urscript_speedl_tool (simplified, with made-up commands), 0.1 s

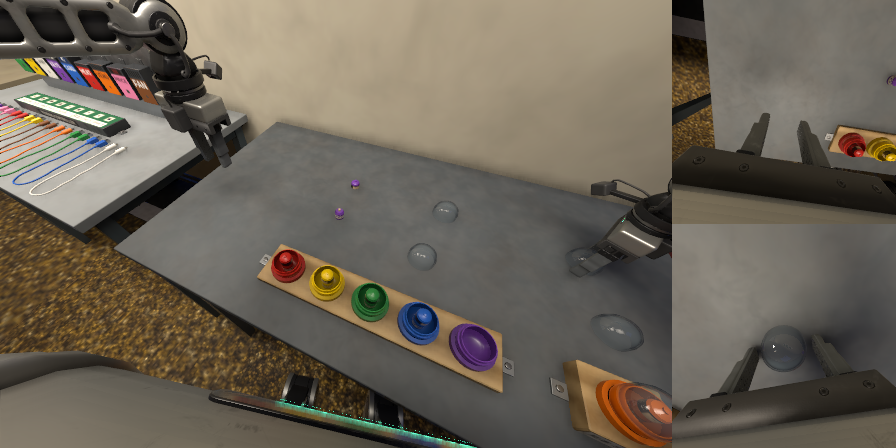R 534 416 241, 0 100 0, 82 0 57, 74. L -250 273 404, 0 100 0, 89 0 -46, 40. Base. Head 10 51. Camera 430, 0 77 63, 100 0 0

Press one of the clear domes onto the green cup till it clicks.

right: speedl(in_tool([0.000, 0.000, 0.000, 0.00, 0.00, 0.00]), a=5)
right: rq_move(139)
left: speedl(in_tool([0.000, 0.000, 0.000, 0.00, 0.00, 0.00]), a=5)
left: rq_move(163)
set_base([0.000, 0.000, 0.00])
set_head([0.00, 0.00])
